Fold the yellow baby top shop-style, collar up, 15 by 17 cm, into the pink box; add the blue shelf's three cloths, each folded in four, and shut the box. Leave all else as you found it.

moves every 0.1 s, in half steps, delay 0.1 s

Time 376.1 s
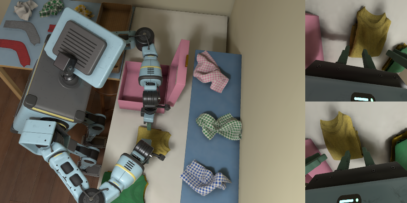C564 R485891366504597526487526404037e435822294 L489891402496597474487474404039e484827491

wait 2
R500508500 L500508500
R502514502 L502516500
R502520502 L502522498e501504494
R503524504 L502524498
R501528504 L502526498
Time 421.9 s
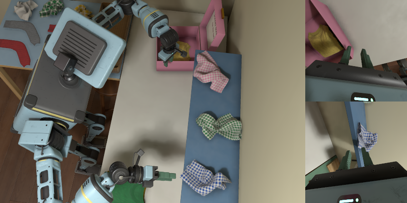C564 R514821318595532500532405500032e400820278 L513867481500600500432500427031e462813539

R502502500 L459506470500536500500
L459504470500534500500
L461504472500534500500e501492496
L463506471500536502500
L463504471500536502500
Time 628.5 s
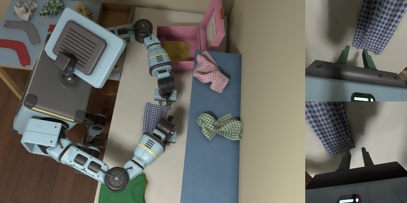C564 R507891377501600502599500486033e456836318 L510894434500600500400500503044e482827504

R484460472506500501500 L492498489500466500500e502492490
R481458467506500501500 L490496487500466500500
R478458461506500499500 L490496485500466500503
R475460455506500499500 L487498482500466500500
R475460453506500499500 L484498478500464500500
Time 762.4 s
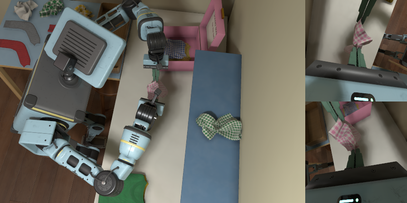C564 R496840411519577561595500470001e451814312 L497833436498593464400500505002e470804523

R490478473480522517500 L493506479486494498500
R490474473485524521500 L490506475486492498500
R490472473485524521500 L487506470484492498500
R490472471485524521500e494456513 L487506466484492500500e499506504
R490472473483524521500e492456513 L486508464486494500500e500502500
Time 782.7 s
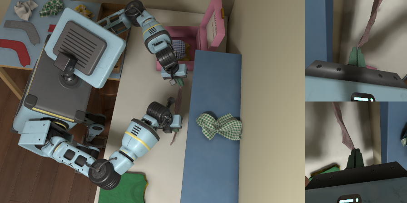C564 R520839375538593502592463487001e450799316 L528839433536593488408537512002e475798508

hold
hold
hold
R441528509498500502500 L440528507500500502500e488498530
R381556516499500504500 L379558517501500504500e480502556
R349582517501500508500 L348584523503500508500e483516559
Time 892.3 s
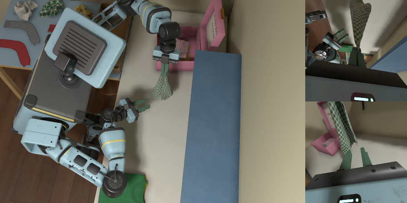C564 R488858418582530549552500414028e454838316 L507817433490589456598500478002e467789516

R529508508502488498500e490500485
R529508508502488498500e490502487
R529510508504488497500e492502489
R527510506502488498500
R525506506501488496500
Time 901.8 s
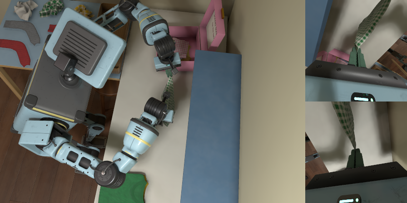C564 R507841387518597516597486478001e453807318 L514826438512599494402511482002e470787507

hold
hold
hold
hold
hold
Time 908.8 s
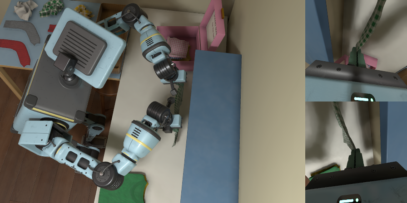C564 R520839375538593502592463487001e452806316 L528839433539591516408538513002e473788494

hold
hold
hold
hold
R442528507498500502500e484506472 L443528509500500502500
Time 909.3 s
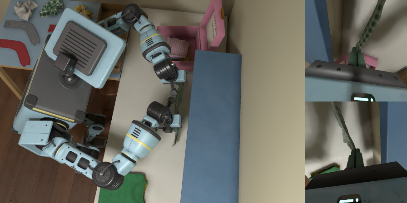C564 R520839375538593502592463487001e452806316 L528839434539591516408537512002e473788494

R385554514499500504500e470510452 L385556516501500506500
R355576516501500506500e467524446 L353578520501500508500
R343612518502500512500e475542455 L344614522502500512500e503520532
R337650519503500518500e484560464 L338650523502500516500e516536514
R349660517503500520500e495570479 L349660521501500520500e527552494
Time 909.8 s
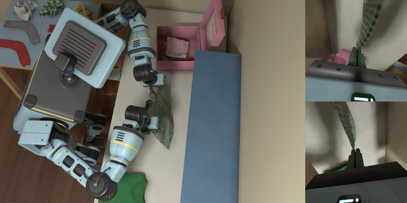C564 R488860379532595502594468487001e446814305 L496860438534593517406532513002e473792503

R363652515503500520500e503578493 L363654519499502522500
R393622512503500520500e504568497 L393624512497502521500
R423590510503500520500 L420590508497500521500
R446564506502498516500 L446562506496500517500
R464548503502498512500 L464546503496502513500
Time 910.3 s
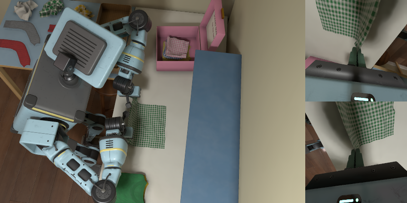C564 R458892383515599505598485486001e446831304 L466892441517597516402515513002e480807499

R482524503 L482526503
R494508501 L494508501501500504500
L500500500
hold
hold
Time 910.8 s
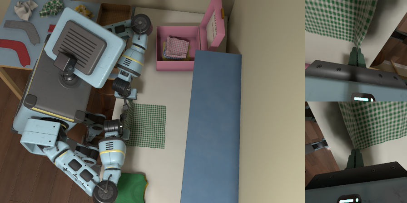C564 R455897383512599506599489487001e446833304 L463897442512598514401510513002e481810499

hold
R508490499 L504492499498500500500
R514480498500498502500 L508482499498498500500
R520474497498496502500 L512476498498496500500
R522474499 L514474498
R526474498500496500500 L516476498498498500500
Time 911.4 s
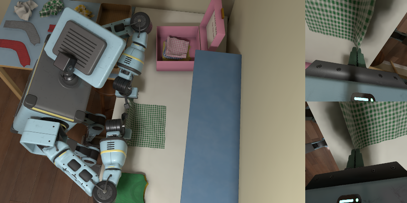C564 R458893383511599505599490488001e446830304 L465893441512598513401511511002e480808502

R528476498 L518478497498498500500
R530480497500498502500 L520482497500496502500
R532484497501496504500 L524484496501498504500
R536488497501496504500 L528486498501498506500
R538488496501498504500 L532488497501498506500
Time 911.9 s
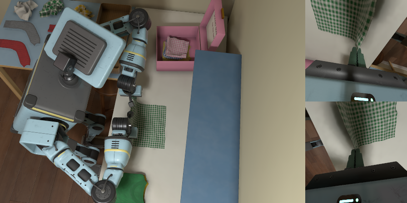C564 R466887382509599506599491491001e446827304 L470888441510599513401509509002e479806505

R538490496501498504500e505488505 L536490497501498504500
R540492496501498504500 L538492494501498504500e498494502
R540494496501498506500 L538494494501496504500
R540496496501498506500 L536496495501498504500
R540502496499498506500 L536502497499498506500
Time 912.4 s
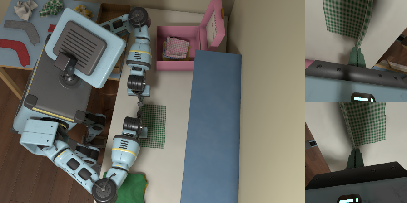C564 R476885381505600507600495493001e447825305 L479885440506599514400505507002e478805505

R540506496499498506500 L536506497499498506500
R540510496501498506500 L538510496499500506500
R538516496501500506500 L538516494499500506500
R538520496501500506500 L538520494499500508500
R536522497501500506500 L536522495499500508500
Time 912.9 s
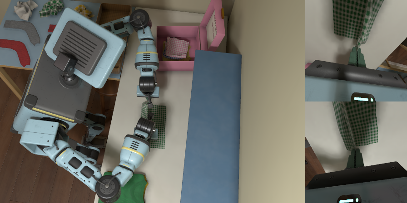C564 R487888380499600507600502494001e451828310 L490888438499599513400498506002e480811504

R534520497501500506500 L534522497499500506500
R530520497501500506500 L530520497499500506500
R528522498499498506500e513506520 L528520496e508512485
R528524496e511504517 L526522496500500502500e506510485
R526524496500500502500 L526526496498500502500e504516489
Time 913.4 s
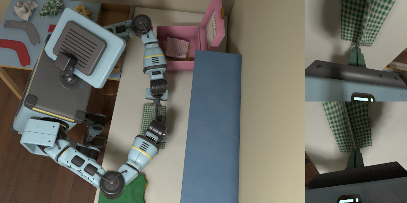C564 R496894379493600507600508495001e454831314 L498894437494599512400493506002e481815500

R524526498 L524526496
R522524499500500502500 L522524499498498502500
R518522499500500502500 L520522499
R514520498500500502500 L516520498499500504500
R512516498500500502500 L512514498
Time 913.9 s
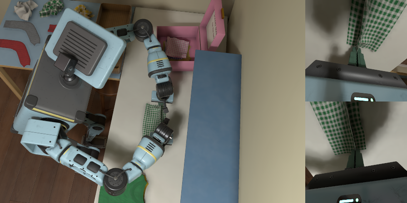C564 R501899378491599507599509495001e456834317 L504900437492599511401491505002e482819499

R506510499500500502500 L506508499
hold
hold
hold
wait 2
R502502500 L500504500498500500500
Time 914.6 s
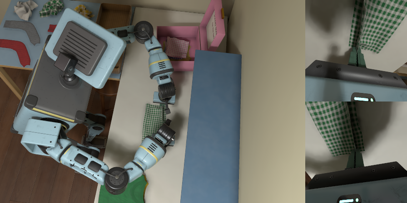C564 R503902378490599507599510495001e456836318 L505902437490599511401490506002e483821498

R502506500 L500508498496500501500
R502512500 L500512498496500501500
R502512500 L500512500496500501500
R504510499 L500510500496498501500
R504506499500500500510 L502508500494498501510
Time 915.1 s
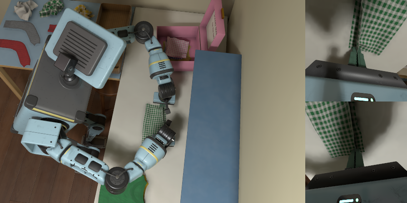C564 R504904378490599507599510495001e457837319 L505905437490599507401490505002e483823499

R504504499500500500507 L502504500496500501507
R504502499500500500509 L502502502500500500509
R504502499 L504500499
R506500499500500500512 L506500499500500500508
R508500501 L508500499
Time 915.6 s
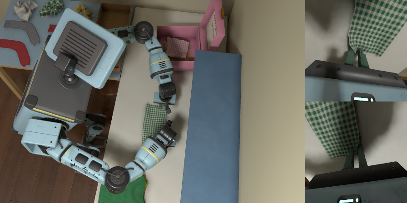C564 R505905378490599507599510495020e457837320 L506905436490599506401490505020e483824499

R508500501500500500506 L508500501500500500507
R508500501 L508500501
R508500499500500500507 L508502499500500500507
R508500499 L510502498
R508502499 L508500499
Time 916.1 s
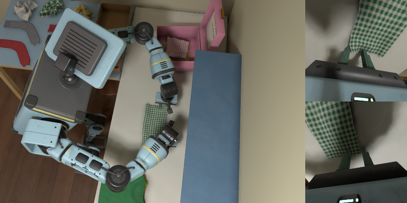C564 R507905378490599507599510494033e458837321 L508906436490599506401490505033e483824499

R506502501 L508500499
R506502499 L508502499
R510500498 L510502498
R514500498 L512500498
R516500500e506494513 L516498498e500496490
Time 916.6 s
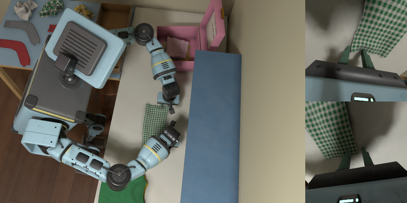C564 R510905377490599507599510495033e459838323 L511906436490599506401490505033e483825497

R516500500 L518500497e502496486
R514500500 L514500500
R510502498500500500503 L510500500500500500503
R506492499 L506488499
R502482500 L502476500500500500504
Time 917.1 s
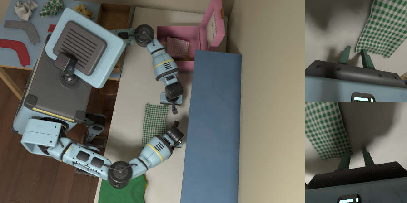C564 R513905377490599507599510495036e460837325 L515905436490599506401490506036e483824495

R500470500 L498462500
R498460500500500500504 L498456500
R500456500 L500458500
R500456498 L500468500500498500503
R499460496500500498500 L498482498500486500500
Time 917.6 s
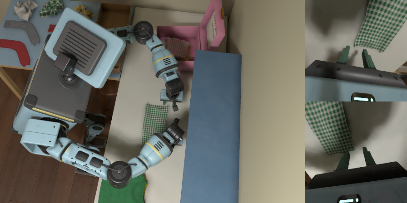C564 R513895377490599507599510494040e459832324 L515895436490599506401490505041e483820497

R497460494501502494500e493474483 L497492496500472498500
R492462489503502491500 L495496493502466498500
R489458483503502491500 L492498487502466498503e499488494
R486458476503502491500 L487498482499466496500
R484456472503502491500 L487498482499466496500
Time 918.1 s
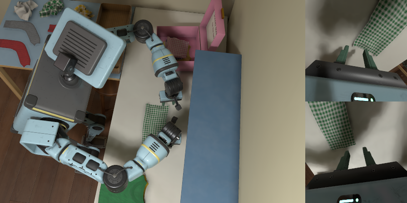C564 R511883373498600509600503493040e455827316 L513893433491600503403492476044e482818496

R481456469501502492500 L485498480500466498500
R479454467501502492500 L482498476500466498500
R476456465503502491500 L480498473501466496500
R476458463503502491500e463476457 L480498473501466496504e500488484
R476458463501502492500 L479500471500466498500e500486484
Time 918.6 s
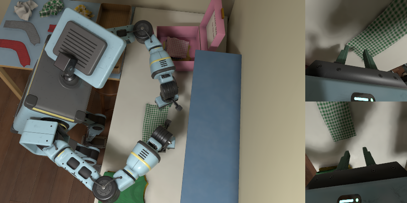C564 R505872364506599511599495491040e447821304 L508893427493600502416495447045e483816494

R476460463501502492500 L479500471500466498504
R476464463503502493500 L477500471502466498500
R478464465503502493500 L477498469499466496500
R479468469501502492500 L477498469499466496500
R482472472501500492500 L480500473500466498503
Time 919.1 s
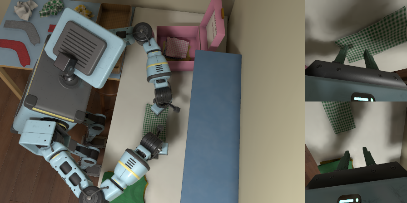C564 R498862355514598513599487489040e436818295 L502892418495600500437497423049e483814488

R486476476503500491500 L480500473500464498500
R489482479503502491500 L480500473499464496500
R492486485501502492500 L482500474501466496500e498488474
R495492491501502492500 L483500478502466498500e496484476
R499496496 L485498480500466498500
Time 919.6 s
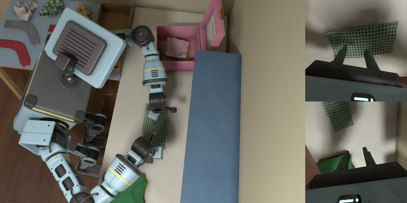C564 R496857351521597514597480488040e430817290 L497892412498600500462499408052e483812484

L487500482499466496504
L492498485499466496500
L493500491500468498500
L495500495500480498500
hold
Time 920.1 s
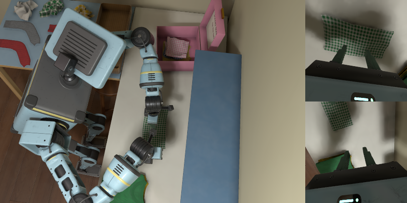C564 R496857350523596514597479487040e429818290 L494892408500600500492500400056e482810479

hold
hold
L502512500
L502526498
L502538498
L502544498500502500500e504518487
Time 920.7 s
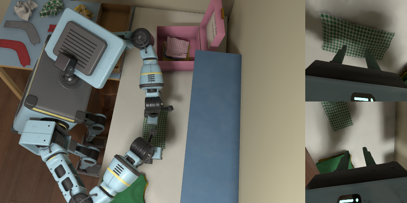C564 R496857350523596514597479487040e429818290 L494896408500600500492500400056e482813478

L502546498
L501542496
L500538498
L502526498500502500500
L500514498
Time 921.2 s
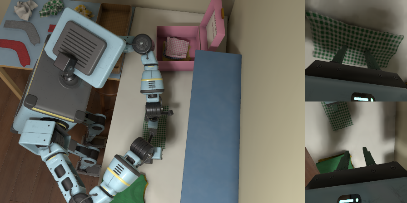C564 R496857350523596514597479487040e429818290 L495907407500600500492500400056e483818475

L500506500
hold
hold
L500506500500500500497
hold
hold
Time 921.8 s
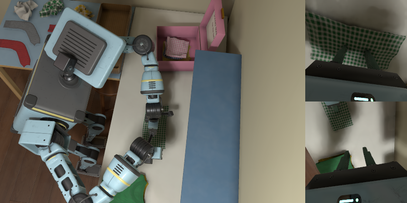C564 R496857350523596514597479487040e429818290 L495907407500600499491499400053e483818476

hold
L500506502502500500495
hold
hold
L500506502502500500495
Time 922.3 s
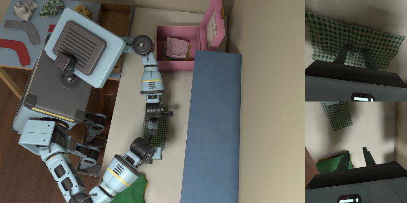C564 R496857350523596514597479487040e429818290 L495907407500600499491499400048e483818475

hold
hold
L498506502500500500495
hold
L501506504502500502497
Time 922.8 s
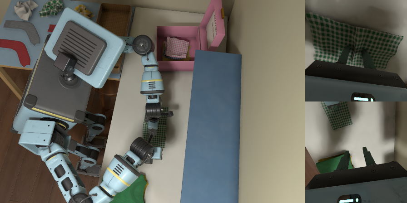C564 R496857350523596514597479487040e429818290 L495907407500600499491499400038e483818476

L500506502502500502490
L500506502
L498506502502500500509
L498506502502500500504
hold
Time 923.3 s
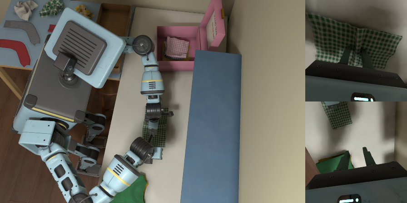C564 R496857350523596514597479487040e429818290 L495907407500600500491500400033e483819475

L500506502500500500495
hold
hold
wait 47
L500506502502500500495
hold
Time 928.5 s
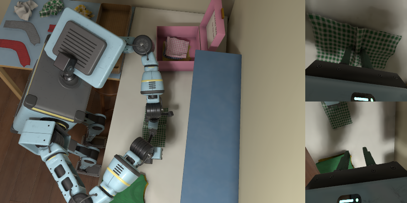C564 R496857350523596514597479487040e429818290 L495907407500600499491499400025e483819475

L500506502502500500497
hold
L500506502500500500497
hold
hold
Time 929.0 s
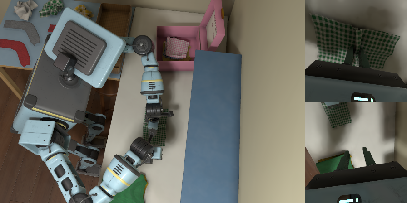C564 R496857350523596514597479487040e429818290 L495907407500600499491499400018e483819475

hold
L498506502502500500494
hold
hold
hold
L500506502500500500497
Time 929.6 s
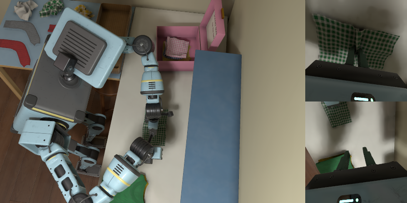C564 R496857350523596514597479487040e429818290 L495907407500600500491500400012e483818475

L500506502500500500497
L500506502500500502497
hold
hold
hold
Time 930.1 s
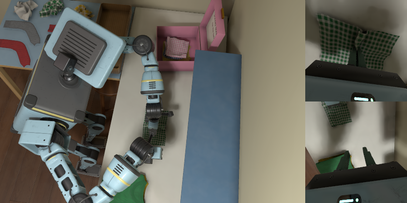C564 R496857350523596514597479487040e429818290 L495907407500600500491500400003e483819475

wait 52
L500496502
L498484502
L500470500
L500462500
L500460500e497470505
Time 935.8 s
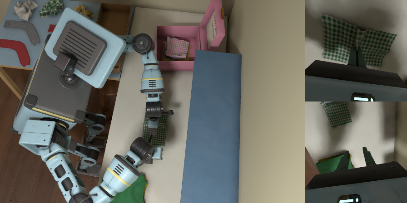C564 R496857350523596514597479487040e429818290 L495902407500600500491500400003e483816477

L498464500
L500468498
L500478500
L500488500
L500496500
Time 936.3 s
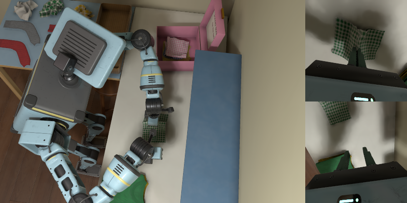C564 R496857350523596514597479487040e429817290 L495895407500600500491500400003e482811478

hold
L500500500
L500498500
L500488500
L500474500
L498464500
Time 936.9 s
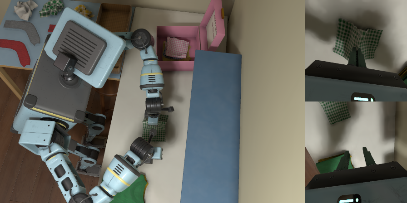C564 R496857350523596514597479487040e429817290 L495892407500600500491500400003e482810478

L498458502
L500452502
L500450502e492470503
L500448500
L498448500
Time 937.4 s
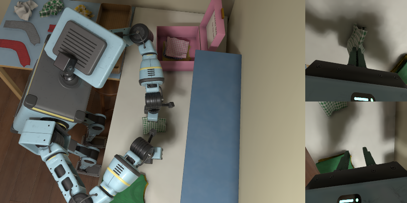C564 R496857350523596514597479487040e429817290 L495881407500600500491500400003e481804480

L500448500
L500450502
L500454502
L500460500
L500468500e491478497
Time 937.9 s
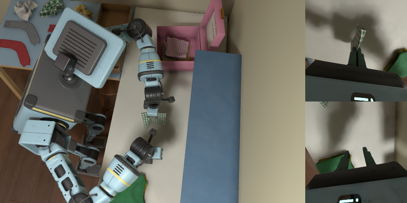C564 R496857350523596514597479487040e429818290 L495866407500600499490499400003e478797482

L500476500502498500500e491480497
L500488500
L500496500500500500500
hold
hold
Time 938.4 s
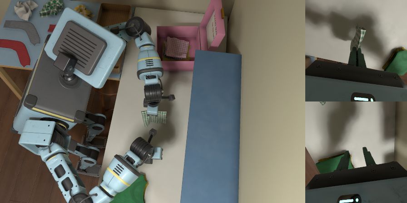C564 R496857350523596514597479487040e429818290 L495863407500600500491500400003e477795481

hold
hold
hold
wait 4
L505494517
L511488535500498500500
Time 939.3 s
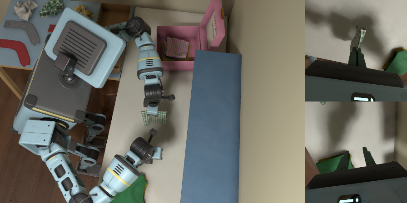C564 R496857350523596514597479487040e429818290 L495863408500600500491500400003e477795483

L515482548
L516478554500498500500
L519476558500498500500
L520474562500496500500e488488554
L521474568e484488557
